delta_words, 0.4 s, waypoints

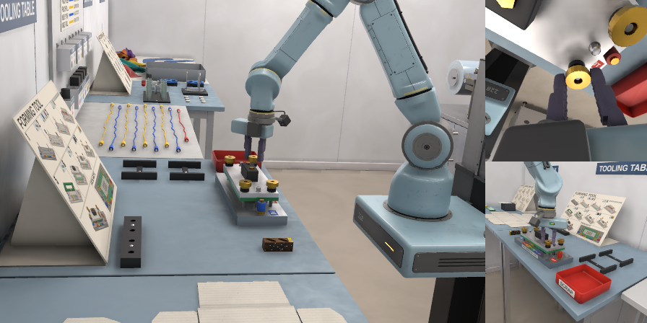R 67 390 1422, 0 100 0, -85 0 52, 26. Base. Camera 480, 2 27 96, 100 -7 0

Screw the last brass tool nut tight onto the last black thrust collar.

R left 11 near 8 cw 52 close 26 B500499500
